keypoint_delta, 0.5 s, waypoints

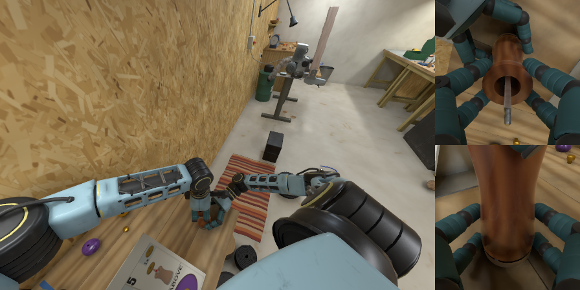R -56 634 227, -74 29 -61, -64 0 77, 48, tips 19 -32 131, 19 32 131, -19 34 131, -19 -34 131. L -56 539 228, -1 100 0, 0 0 -100, 30, tips 19 23 131, 19 -23 130, -19 -24 131, -19 24 130. Base. Camera 664, 0 68 73, 100 0 0

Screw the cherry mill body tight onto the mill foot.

R500500500497501503503501496t500500500i500500500m500468490r500530491 L498501498469500544536500464t500489497i500515495m500515495r500485496 B500500500
